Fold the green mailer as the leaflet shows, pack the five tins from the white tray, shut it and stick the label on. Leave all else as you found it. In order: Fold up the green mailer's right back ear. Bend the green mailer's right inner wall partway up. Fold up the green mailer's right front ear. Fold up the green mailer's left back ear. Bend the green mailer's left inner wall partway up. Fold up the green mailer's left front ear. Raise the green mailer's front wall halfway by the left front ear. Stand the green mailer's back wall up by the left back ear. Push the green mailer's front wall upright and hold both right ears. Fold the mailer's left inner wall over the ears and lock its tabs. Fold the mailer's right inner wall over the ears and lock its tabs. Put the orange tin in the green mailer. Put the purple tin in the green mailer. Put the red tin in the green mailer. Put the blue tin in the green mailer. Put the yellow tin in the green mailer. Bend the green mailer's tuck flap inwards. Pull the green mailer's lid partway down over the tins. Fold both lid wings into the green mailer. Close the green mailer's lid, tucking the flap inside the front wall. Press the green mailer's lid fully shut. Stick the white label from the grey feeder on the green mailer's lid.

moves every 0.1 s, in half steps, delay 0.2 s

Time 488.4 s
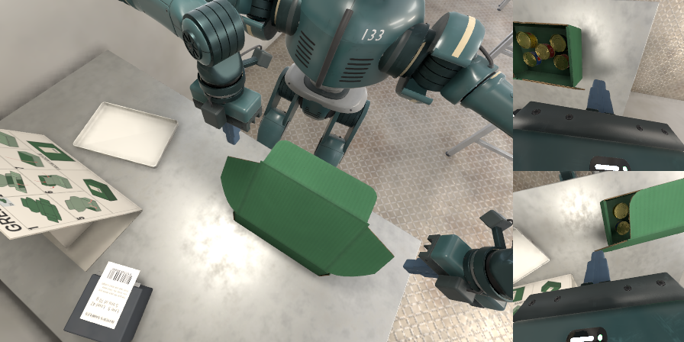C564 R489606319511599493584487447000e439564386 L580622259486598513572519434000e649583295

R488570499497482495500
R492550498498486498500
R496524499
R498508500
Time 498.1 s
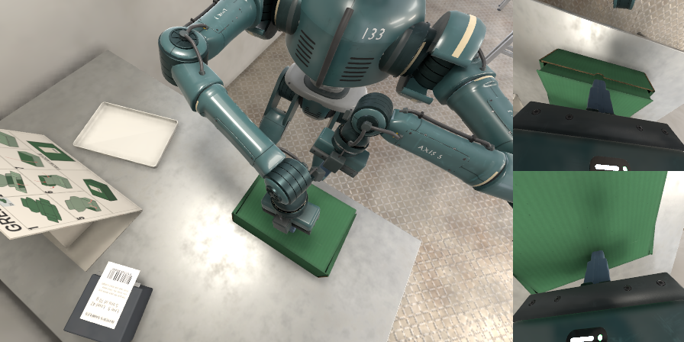C564 R528644281521597486581474448000e470580347 L546635312484598488584507446000e622582285

R493488505 L486538470
R479468503 L496552489504500501500
R461446508 L500552498e502522498
R444434514499500504500 L500544502e498512500
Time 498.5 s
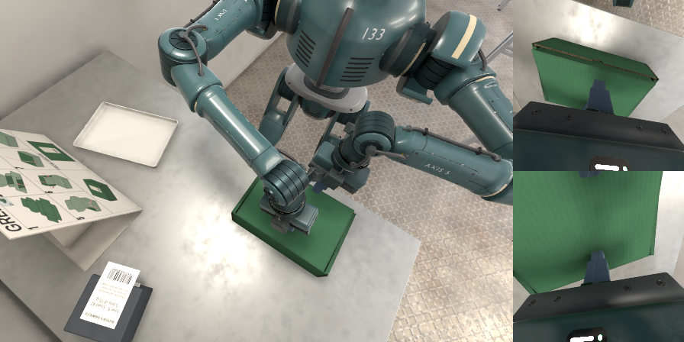C564 R527643282522597487581475447000e468579349 L543638304484598493583510446000e625586285

R430440527503500505500 L500524502e498506500
R421452540505500507500 L500508500
R416462547505502507500e447470552
R416468545503504507500e449472556
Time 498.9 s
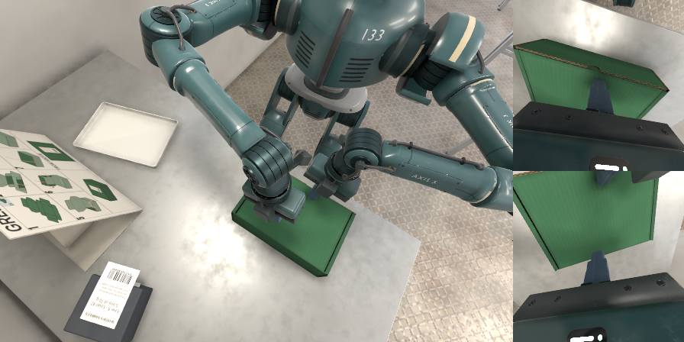C564 R516631286520597487582477447000e461574354 L543645304484598494583511446000e625587285

R424482526493512503500
R433494507486522497510
R443502498481528492507
R451504491479530491507
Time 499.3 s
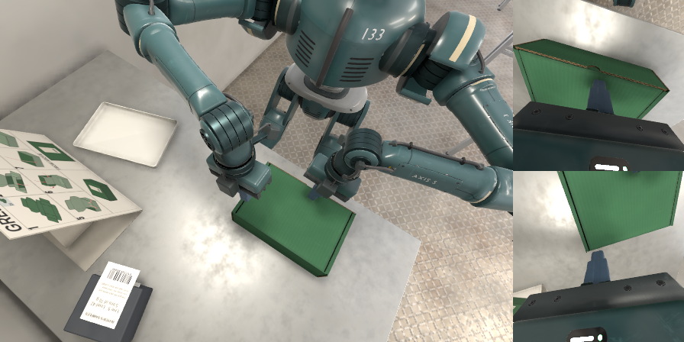C564 R496624294515598484579478442000e448569369 L543645304484598494583511446000e625587285

R454506488479528491500
R452506485479528491500
R452506487479528493500
R451506489479528493506
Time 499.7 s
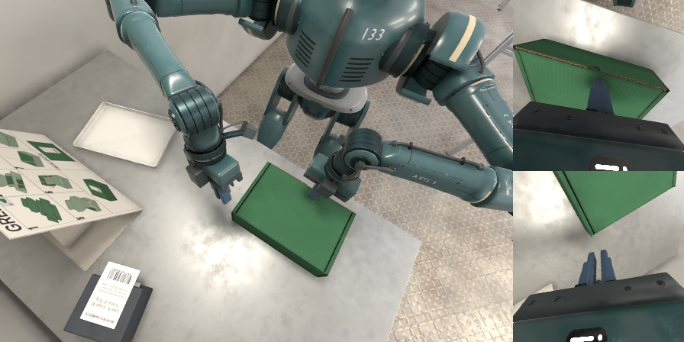C564 R486625293516593468565466432010e442571376 L543645304484598494583511446000e625587285

R451506489479528491500
R452506487479530491503
R452504487479528491500
R451504489477528491503
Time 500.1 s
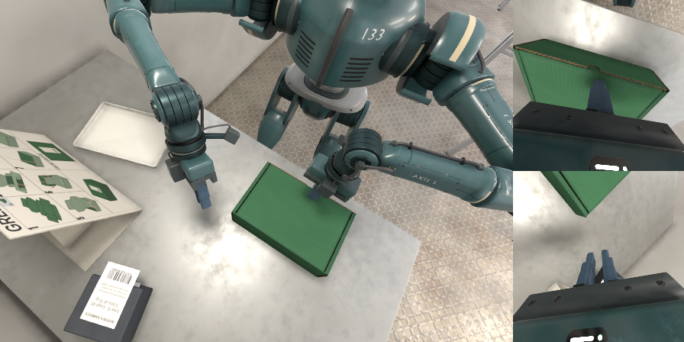C564 R475626290513586451547451427014e436575385 L543645304484598494583511446000e625587285

R449504491477528491500e489508532
R449502489479528493504e489512530
R449502489479528493500e490520526
R449504491479530491503e493518521
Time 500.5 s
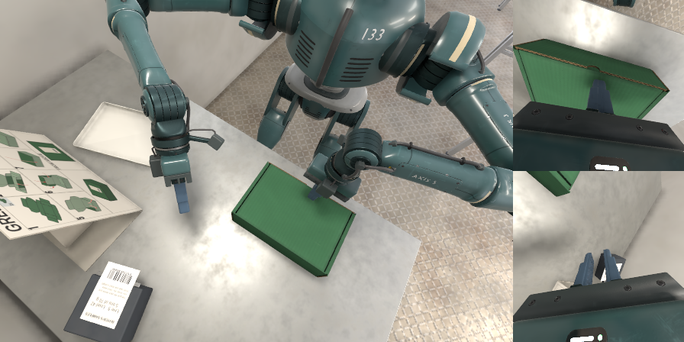C564 R465628288506576436528437428020e433578393 L543645304484598494583511446000e625587285

R449504491479530491500
R449504491479528491503
R447504490477528491500
R447506490477528493503
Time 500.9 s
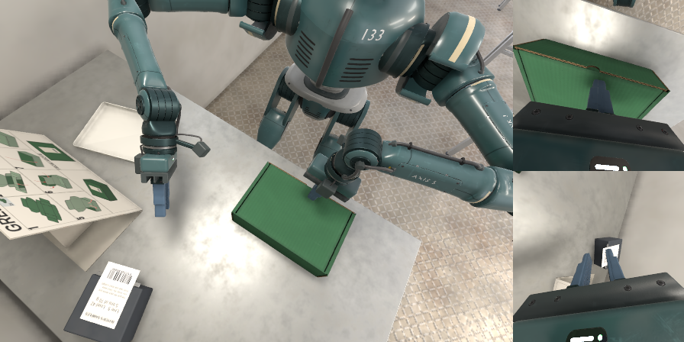C564 R452628286493564423506424436030e431584399 L543645304484598494583511446000e625588285

R449520480481526494500
R452538469485522495500
R465558455491514496500
R478568450
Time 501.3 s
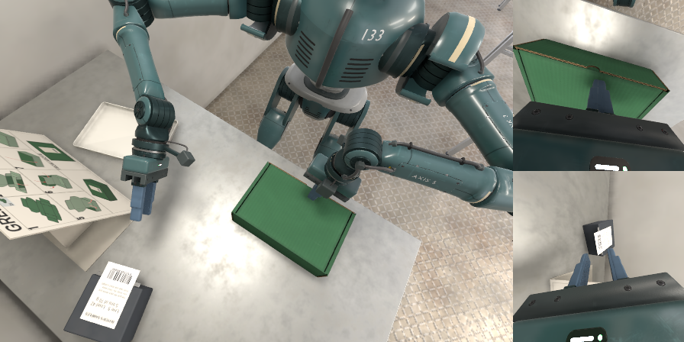C564 R442631283481553418492416447033e431589400 L543645304484598494583511446000e625588285

R489562457
R492544470500500500503
R497522485
R499506496
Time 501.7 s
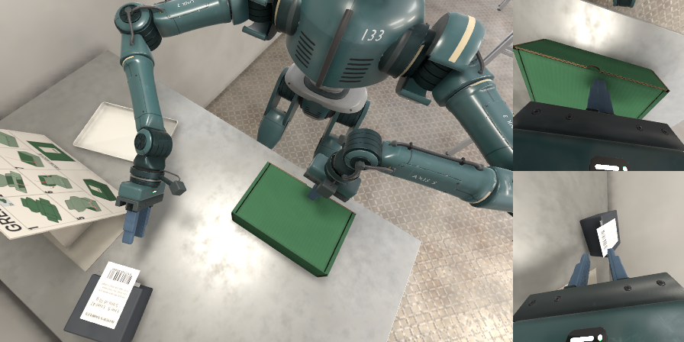C564 R436645273477551417487414451033e435599390 L543645304484598494583511446000e625588285

hold
hold
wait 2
R493506486e505498487 L500508500
R486510470e511496470 L500514500
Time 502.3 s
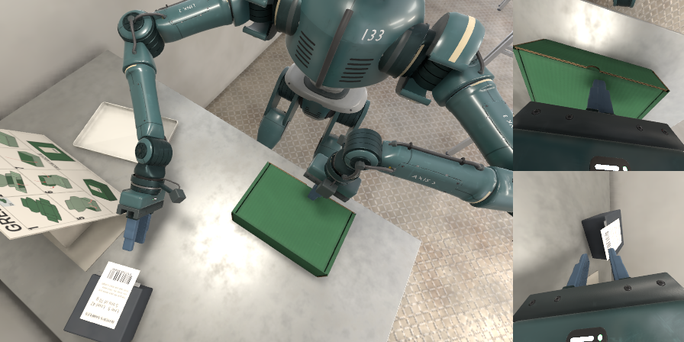C564 R436647272477551417487414451036e435600389 L543645304484598494583511446000e625588285

R484512460e515496460 L500516500
R484510460 L500512500
R484506460 L500498500
R488502462 L500478498
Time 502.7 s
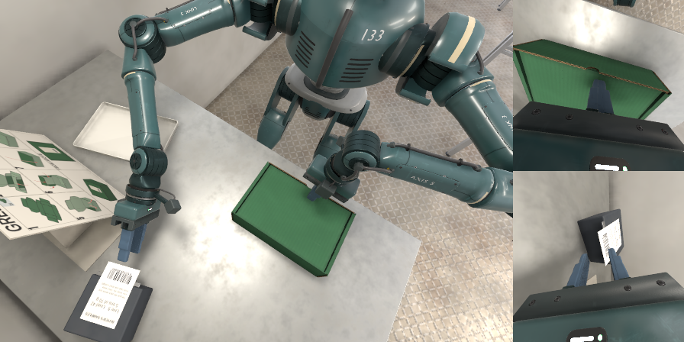C564 R433649265477550417487414451036e437599384 L543647304483598494583511446000e625588285

R494496474 L502452490503504503500
R497492485500500500487 L505440479509508506500
R497492493 L507456459514512509500
R499492496500500500464 L511480443520516511500
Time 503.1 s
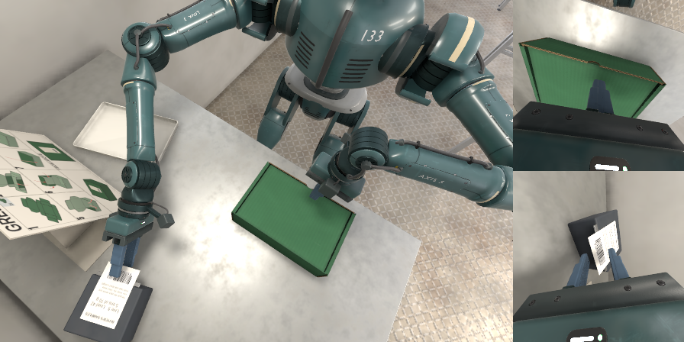C564 R431649259477551417487414451036e441599377 L544640302482598496582513445000e626587285

R498492498 L514492439524520513500
R498492498 L512492439522520513500
L512494439522520513500
R500496498 L513494441522520513500
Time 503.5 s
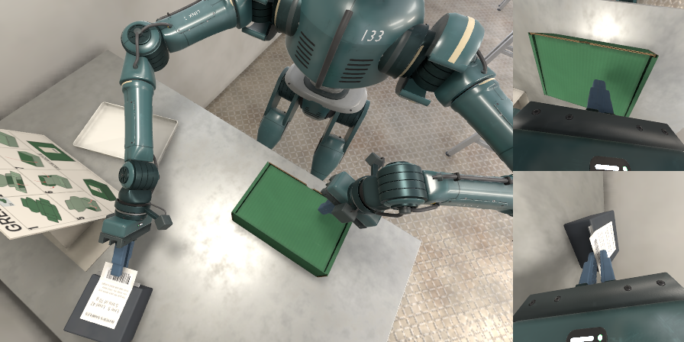C564 R430647258477550417487414451001e441597376 L546635289474595516572531437000e636588288

R499484496500500500500 L513494443520518513500
R498464491 L512494447518518510500
R497448487 L509494459515514507500e483502494
R497442487502500500500 L507496471511510507500e485500495
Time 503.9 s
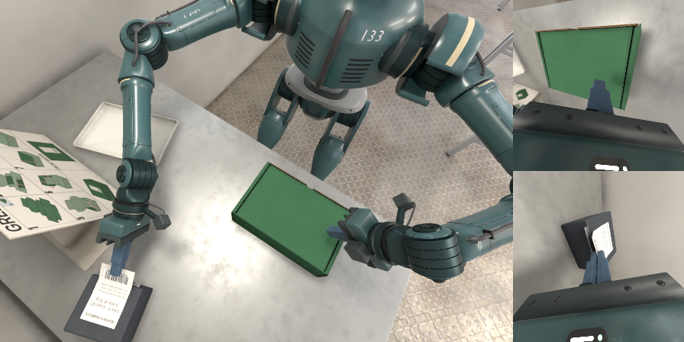C564 R430644257477550417487414451000e441596375 L549634278469589533560546435000e636591288

R498432491506500499500 L503498484e494502499
R499430496511500498500 Le500498500
R500436498511500496500
R504452501509500498500
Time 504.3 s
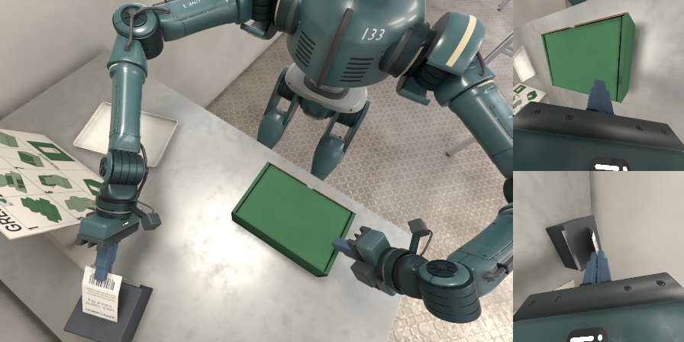C564 R430630255477553418487415449000e442587374 L550633272468585542554553435000e633591287

R517472506507502497500
R536492514507504497500
R558498523507506497500
R575498529507506497500
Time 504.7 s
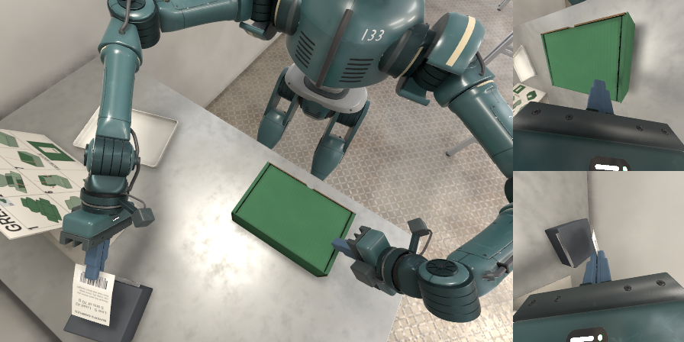C564 R434622256478559423484419443000e442579373 L550633272468585541555552434000e633591287

R585498533509508496500e504474501
R588500536511508496500e507474497
R588500536511508496500e510478490
R589498534510508494500e513480487
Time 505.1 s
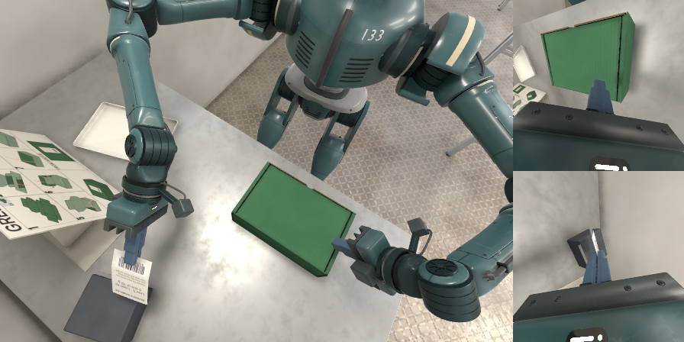C564 R452621263475564428479424439000e443574374 L550633272468585541555552434000e633591287

R587498534510508494500
R590498537511508496500
R590498537511508496500
R588498536511508496500
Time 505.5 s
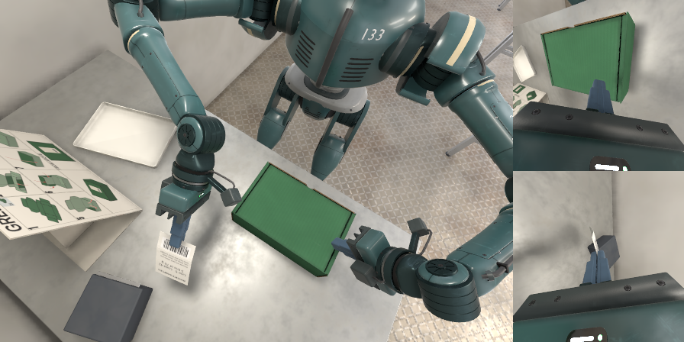C564 R469621270474570433473428436000e445571371 L550633272468585541555552434000e633591287

R588498536511508496500
R589498534511508496500
R589500534512508494500e543482464
R588500536510508494500e549480464
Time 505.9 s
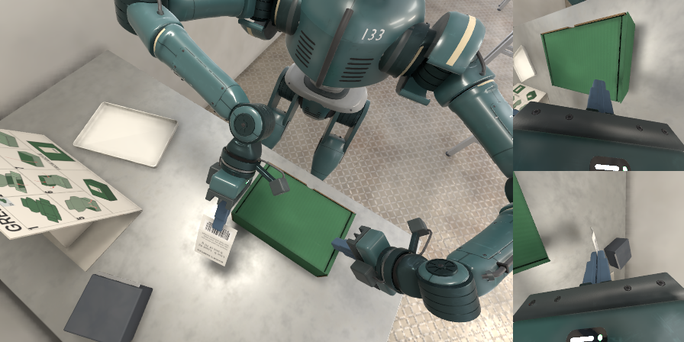C564 R488620277472575441467434432000e451567365 L550633272468585541555552434000e633591287

R588496536509508496500
R588496536511508496500
R587498534511508496500
R581498530509508496500
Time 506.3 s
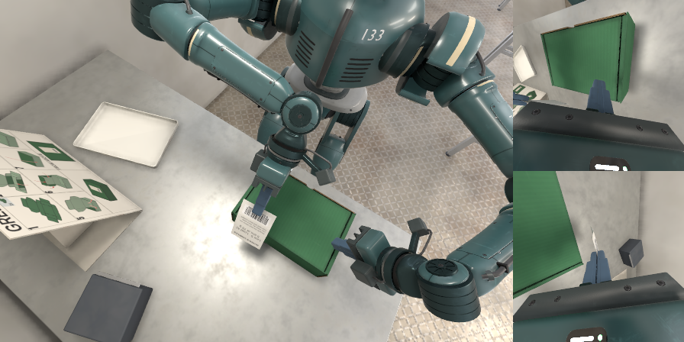C564 R508619285471581448460441430000e462563357 L550633272468585541555552434000e633591287

R564498525507506497500
R545498518505504497500
R524500510
hold
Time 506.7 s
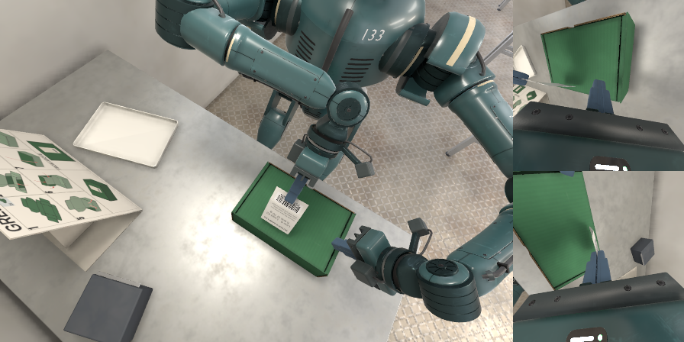C564 R524619291471584455455446429000e473561350 L550633272468585541555552434000e633591287

hold
hold
R500516498
R500530498
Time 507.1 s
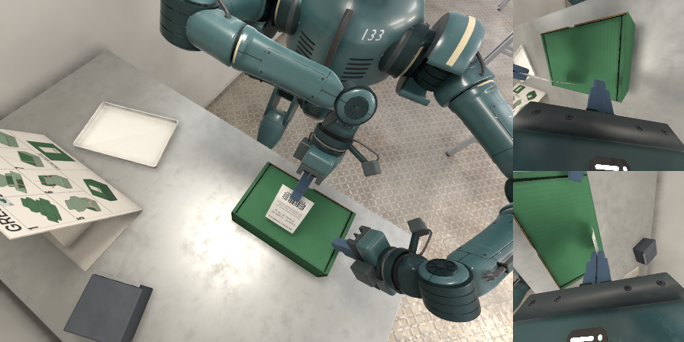C564 R526619292471585456454447429000e475561349 L550633272468585541555552434000e633591287

R503534503500500502500
R508534512498500502500
R512530519495500503500
R513526523493500505500
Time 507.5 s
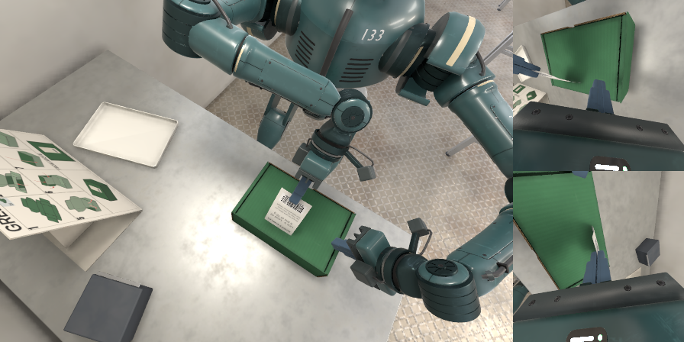C564 R527626293470584455455446429000e476564348 L550633272468585541555552434000e633591287

R515526524493500505500
R514528521493500505500 L500500502
R512532519493500505500 L488504508
R509534516495500503500 L477508513
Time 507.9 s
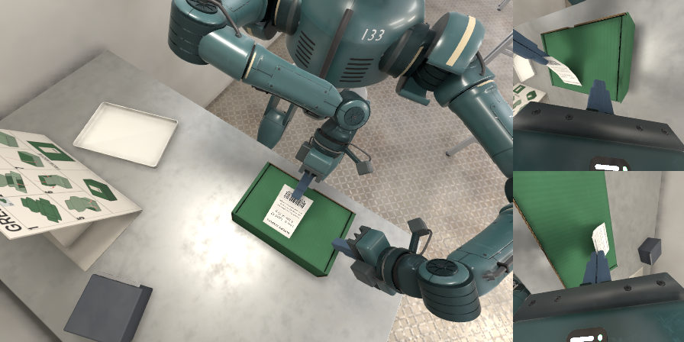C564 R530631297468581451456441432000e478566347 L550633272468585541555552434000e633591287

R507536514495500503500 L469510520
R508534512495500503500 L467510521
R506530510495500503500 L469508522
R505524507 L474508517
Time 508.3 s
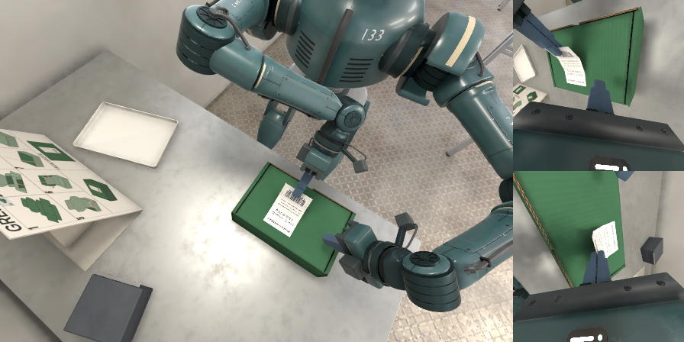C564 R532638301466578447458437434000e481569344 L545635276468585541555552434000e631591287

L486504509
R502504502
L500500500
hold
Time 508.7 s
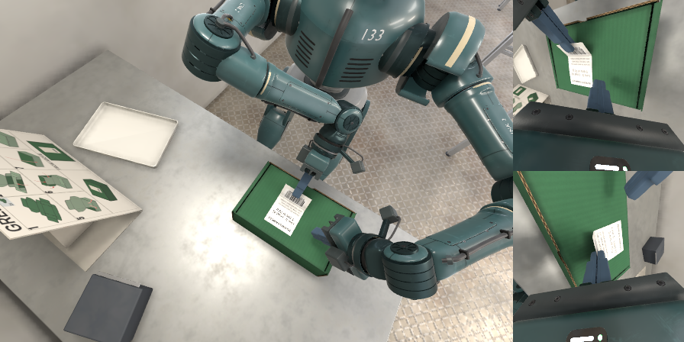C564 R533642302464576446459435436000e483571343 L540636279468585541555552434000e627592286

L498500502
R503502503 L488504510
R507502506 L473508521
R507502506 L458512532
L446514541
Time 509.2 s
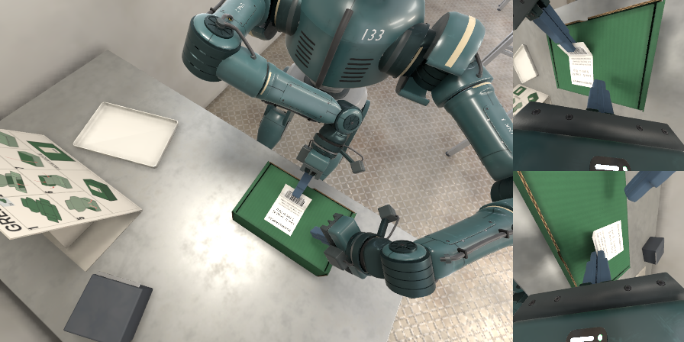C564 R533642302464576445459435436000e484571343 L538637280468585541555552434000e625593285

L444516539
L452516530e462504496
L469520518e476500497
R502502502502500500516 L486526509e490508500
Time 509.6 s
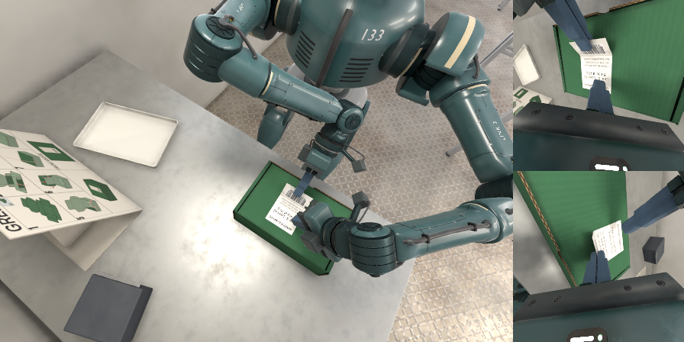C564 R533642302464576446459435436000e484571343 L528639287468585541555552434000e619595284

L497528503e498516502
L500524500e500512502
L500518500e500504500
R502498500 Le500502500
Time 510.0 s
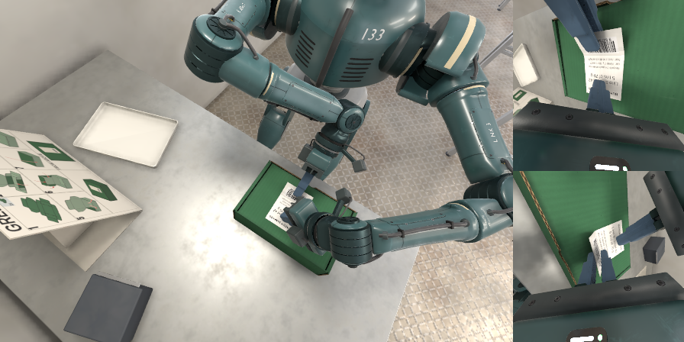C564 R534642303464576446459435436015e484571343 L524644290468585541555552434000e615596284

R508492512
R515482524
R520468529505500497500
R514458530508500494500
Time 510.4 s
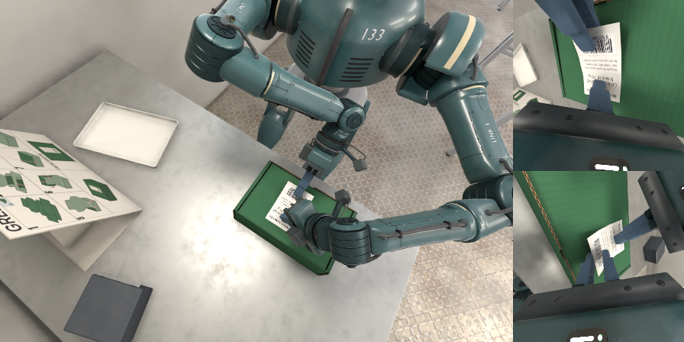C564 R535641305464576446459435436016e485570342 L524645290468585541554552434000e616597284

R483454529510500492500
R448458529512500492513 L500506500
R420468527509500496500 L502494502
R408480527507500497521 L505480507
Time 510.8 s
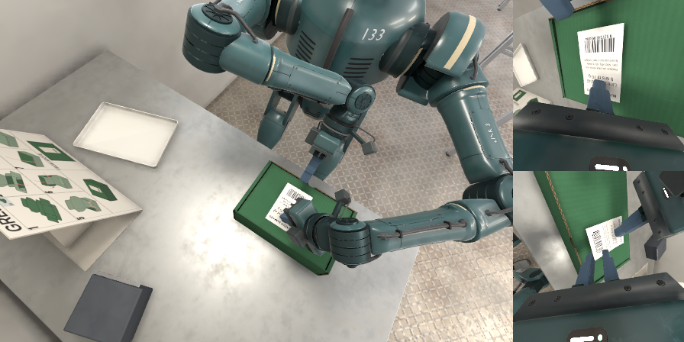C564 R536633311468580450456440433016e482567345 L524645290467585541554552434000e616597284

R404486526505500497500 L515474524
R402486525504500499516 L524482538
R402488525504500499500e416494584 L523500534
R404488526505502497516e422496593 L515516524
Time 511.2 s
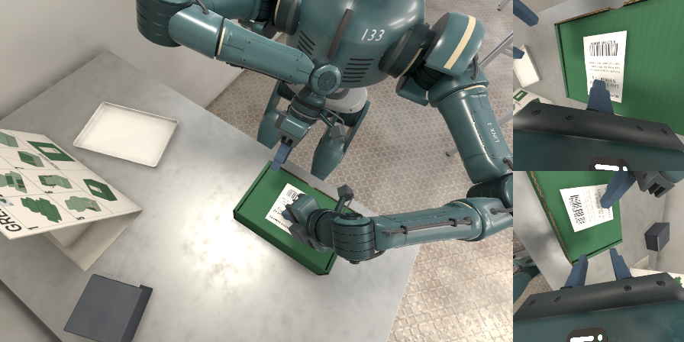C564 R517628316471584454455446429041e461564357 L526642293468585541555552434000e618595284

R404486526 L508526512
R410488525504500499518 L503524505
R428490521 L502502500
R448492513502500498500 L505482505
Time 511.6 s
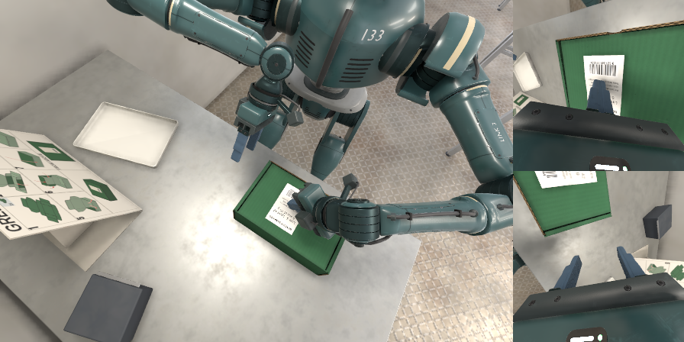C564 R495625322472586457453448428066e444564377 L529644298468585541555552434000e622597285

R474496506 L515476524
R491498502 L524482538e530484505
L523500536
L515516524
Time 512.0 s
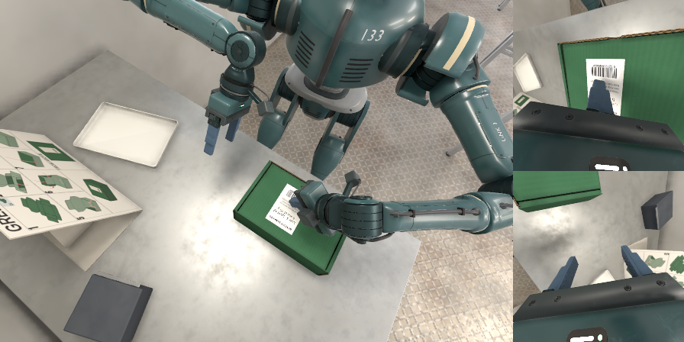C564 R483623325473587458453450427080e436566391 L531642300468585541555552434000e624596285

L508526512
L503528503
L500518500
hold
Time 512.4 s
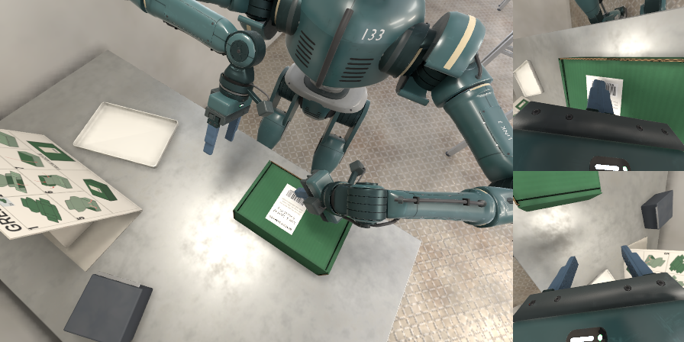C564 R483623325473587458453450427080e436566391 L534645306468585541555552434000e628596286

hold
hold
hold
L500488500
L502464498
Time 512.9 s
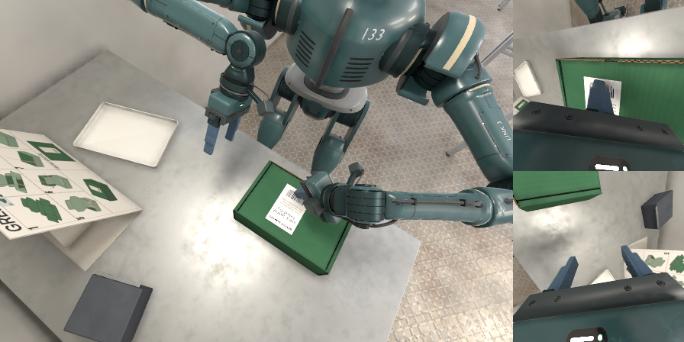C564 R483623326473587458453450427080e437566391 L534646306467585541554552434000e628597286

L513436489
L531424478500500500511
R500500500 L555440463
L574462451500500500527
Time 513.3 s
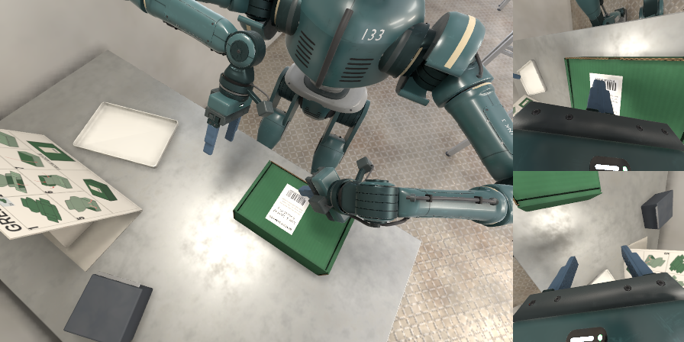C564 R483623325473587458453450427080e437566391 L537636304468585541555552434000e629594286

L582474445e566486527
L582476445500502500526e559486528
L583478443e550488525
L584478443500500498525e545490527
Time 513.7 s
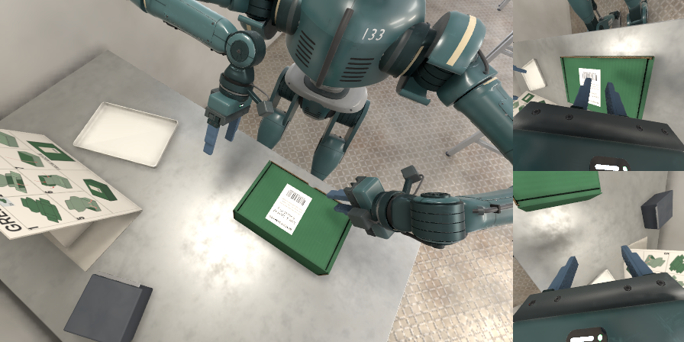C564 R483623325473587458453450427080e436566391 L555627292467585541554552434035e644589292

L582478447
L577478448500500500527
L563482457
L546488469
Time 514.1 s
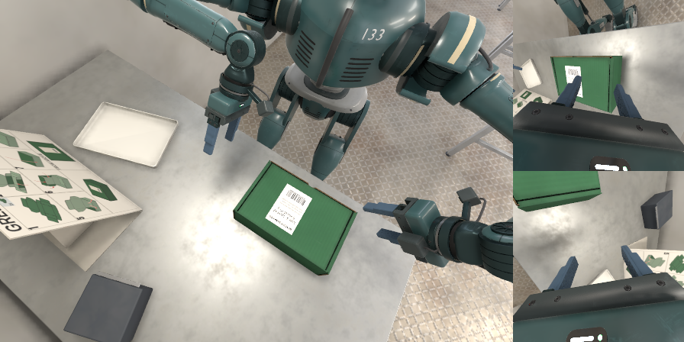C564 R483623325473587458453450427080e436566391 L571623281468585541554552434064e652588297

L522494484
hold
L500500500
hold
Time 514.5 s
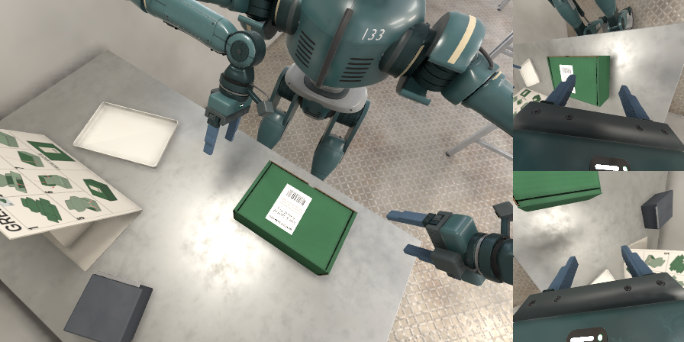C564 R483623325473587458453450427080e437566391 L579620276468585541554552434079e655587299

hold
hold
hold
hold
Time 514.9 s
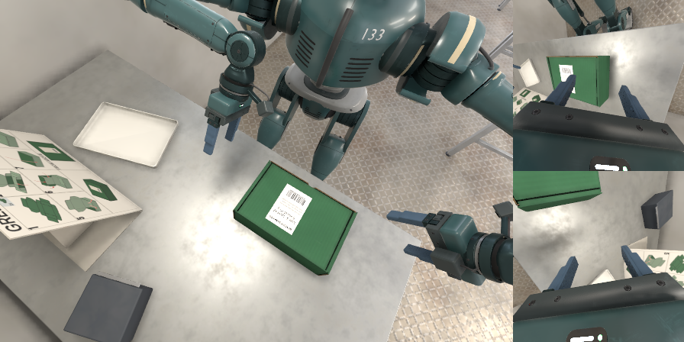C564 R483623325473587458453450427080e437566391 L579620276468585541554552434079e655587299

hold
hold
hold
hold
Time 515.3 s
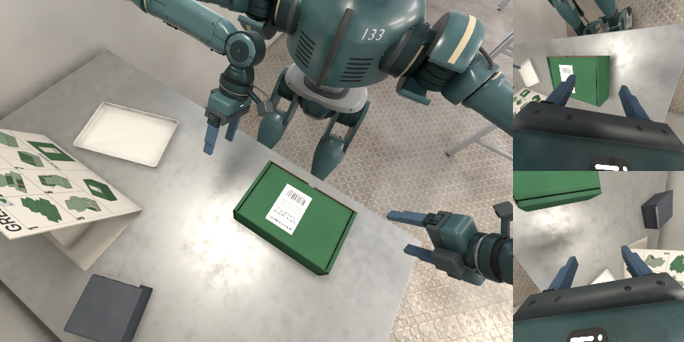C564 R483623325473587458453450427080e437566391 L579620276468585541554552434079e655587299

done
